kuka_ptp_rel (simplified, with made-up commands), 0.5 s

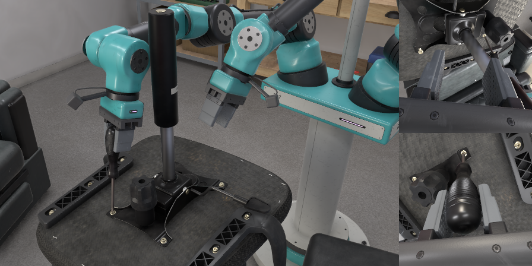R joints -5 74 18 160 -74 13, 893 -114 965, 27 3 -96, -14 -99 -7, 33. L joints -23 42 101 -56 24 -20, 720 16 1000, 47 -13 -87, 88 8 47, 49. Camera 1319 519 1450, -63 -57 -53, -67 74 0

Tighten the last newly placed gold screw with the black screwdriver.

R: PTP_REL {A1 -0.10, A2 0.05, A3 -0.20, A4 -0.13, A5 -0.36, A6 19.24}
R: GRIP(0.0)
